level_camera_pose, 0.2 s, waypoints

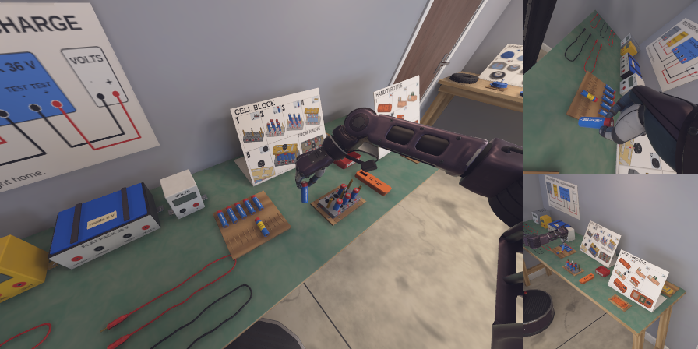R 120 364 332, -4 99 12, -97 -1 -23, 6, tips 12 25 104, 13 51 105, 6 37 54, -8 35 48, -18 34 44. Base. Camera 527, 0 70 72, 100 0 0
R530591333496599512403499477006t500500500i500500500m500500500r500500500l500500500 B500500500

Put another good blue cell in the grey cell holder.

R542591338499596527400499500000t501508498i501493498m500501499l500501499
